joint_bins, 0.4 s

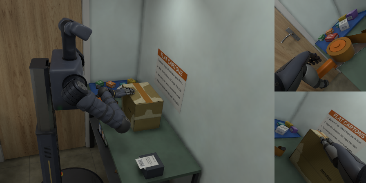R joints 48 3 -94 112 -12 -83 76, 393 174 177, 38 21 -90, 79 44 44, 30, tips 56 104 74, 27 143 97, 4 154 102, -18 145 97, -40 121 86. L joints -51 15 -9 134 -49 -90 101, 165 366 48, 6 25 -97, -15 -95 -26, 67, tips 15 -5 125, 21 -86 126, 4 -87 126, -12 -89 122, -28 -88 109. Torso joints 769. Base. Camera 71 -1348 1153, 23 83 -50, 97 -22 8

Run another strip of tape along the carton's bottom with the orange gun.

128 128 128 128 128 128 128 38 128 128 128 128 128 129 128 128 127 128 127 129 128 129 126 139 131 131 90 134 149 147 137 128 126 128 128 131 128 128 131 128 128 132 128 128 131 128 128 128 128 128
